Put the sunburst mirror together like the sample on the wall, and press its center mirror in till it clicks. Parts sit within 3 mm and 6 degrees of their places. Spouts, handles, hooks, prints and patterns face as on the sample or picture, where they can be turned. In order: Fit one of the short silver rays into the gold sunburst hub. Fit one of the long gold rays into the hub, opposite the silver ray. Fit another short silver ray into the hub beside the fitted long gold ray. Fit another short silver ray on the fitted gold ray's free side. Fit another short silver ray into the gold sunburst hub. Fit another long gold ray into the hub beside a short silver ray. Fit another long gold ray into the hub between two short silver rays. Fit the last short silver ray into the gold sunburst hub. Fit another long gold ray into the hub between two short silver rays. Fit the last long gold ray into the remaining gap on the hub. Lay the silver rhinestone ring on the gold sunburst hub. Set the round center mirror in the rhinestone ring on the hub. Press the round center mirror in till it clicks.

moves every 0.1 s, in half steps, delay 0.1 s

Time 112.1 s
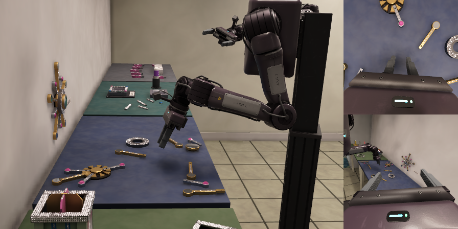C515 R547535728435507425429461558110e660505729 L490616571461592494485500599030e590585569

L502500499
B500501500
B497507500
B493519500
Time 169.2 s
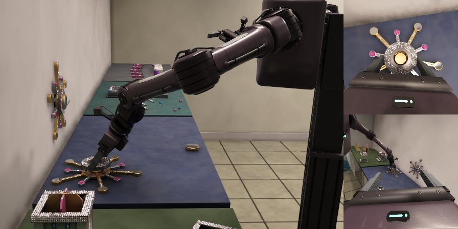C515 R549535676434507425429461558110e662505677 L439625550448585512521500598090e513536481

hold
hold
hold
L503502497
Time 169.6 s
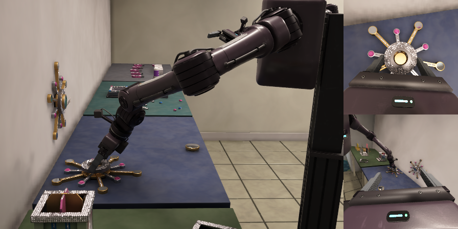C515 R549535676434507425429461558110e662505677 L439626550447584511521500598090e513537482

L503508497
L500512498
L500512500
L502508499
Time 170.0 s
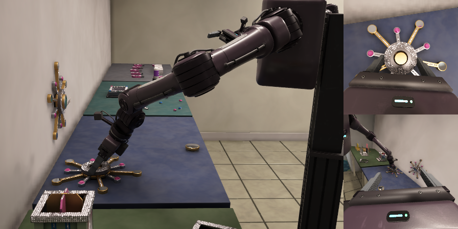C515 R549535676434507425429461558110e662505677 L439628550447584511521500598090e513538482

hold
hold
hold
L502500499500500500516
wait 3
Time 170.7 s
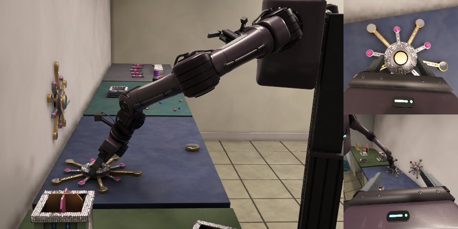C515 R549535676434507425429461558110e662505677 L439629550447584511521501598090e513538482

hold
hold
hold
hold
L500478498500500500470
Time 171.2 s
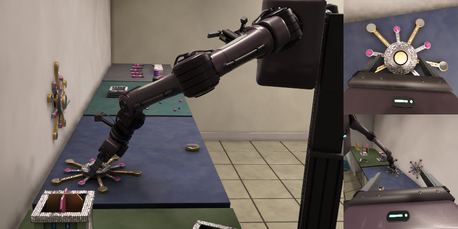C515 R549535676434507425429461558110e662505677 L439629550447584511521500598106e513538482

L504458501
L520438511500504500500
L541430527500508498500
L563450545500512498500
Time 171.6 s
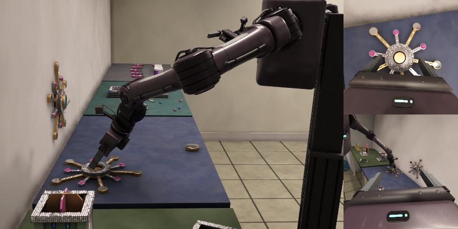C515 R549535676434507425429461558110e662505677 L441621551448584512523501597094e513535480

L582478560500516500500
L591494566500518498500
L591498566500518498500
L591500564499518498500e485510525
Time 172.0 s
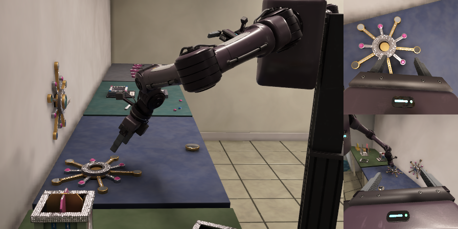C515 R549535676434507425429461558110e662505677 L458614564450585518534500594076e513535480

L593502565499518498500
L591500564500518498500
L593500565500518498500
L591500564500518498500
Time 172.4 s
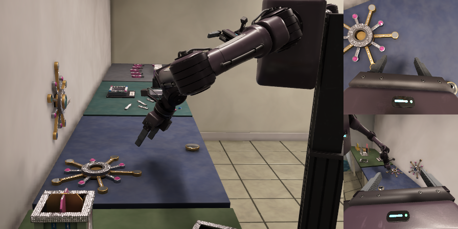C515 R549535676434507425429461558110e662505678 L478614579454585524546500589076e511538486

L591500564500518498500
L593500565499518498500
L591500564498518500500
L591500564500518500500e490530582
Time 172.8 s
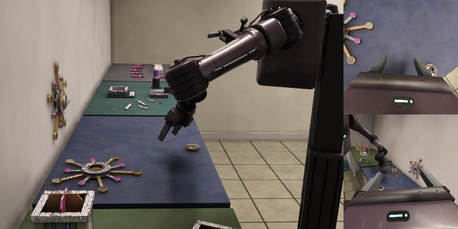C515 R549535676434507425429461558110e662505678 L499614594459586530558500581076e507545498

L590504562500518498500e497528584
L579522555499516498500
L565542543499512498500
L536544521500506500500
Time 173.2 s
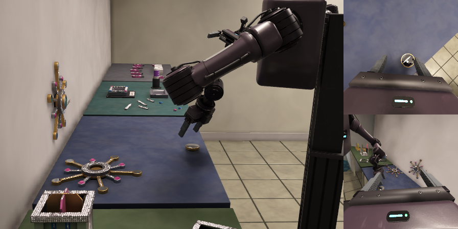C515 R549535676434507425429461558110e662505677 L518617608464587534569500573076e507552516

L512536503
L501520496
hold
hold
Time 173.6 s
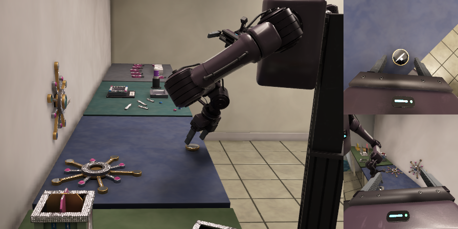C515 R549535676434507425429461558110e662505677 L522625611465587535571500571076e507554519

hold
hold
L498510501
L494522507
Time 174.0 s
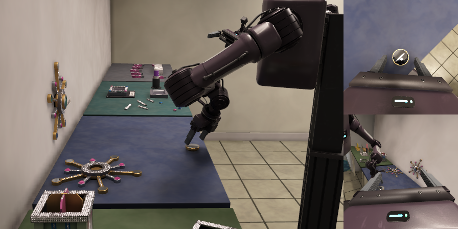C515 R549535676434507425429461558110e662505677 L522625611465587535571500571076e507554518

L494524509
L495520505500502500460
L498512501502502500460
L500506500502500500460
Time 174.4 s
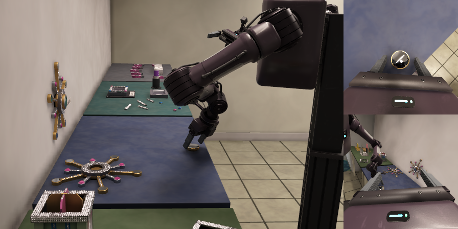C515 R549535676434507425429461558110e662505677 L521630613465587535571500570076e507553520

L500502498
L500500498
L500498498500500500460
L500498498500500500490
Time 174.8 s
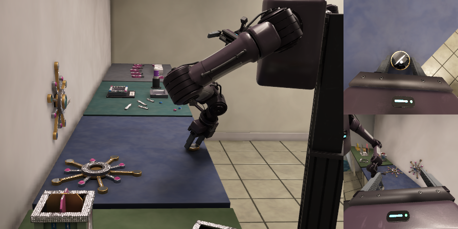C515 R549535676434507425429461558110e662505677 L521631613465587536571500570053e507552520

L500500498500500500490
L500500498500500500490
L502498499500500500490
hold
hold
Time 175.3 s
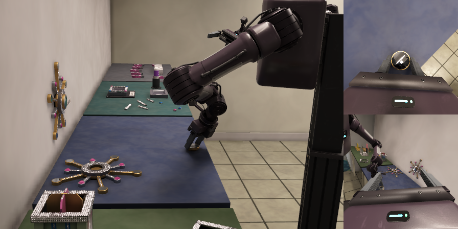C515 R549535676434507425429461558110e662505677 L521631613465587535571500570051e507553520

L501500496
hold
hold
hold
L500482498
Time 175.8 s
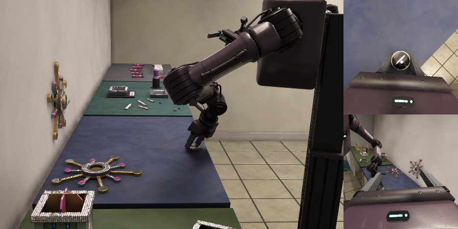C515 R549535676434507425429461558110e662505677 L521631613465587536571500570051e507553520

L499462498
L492438492500498500500
L478426480500496500500
L454442462500490500500
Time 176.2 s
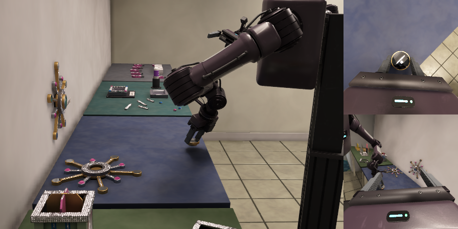C515 R549535676434507425429461558110e662505677 L520623613465587535571500571051e507553519

L429468445500484500500
L419486436500484500500
L417494436500484500500
L417498436500484500500
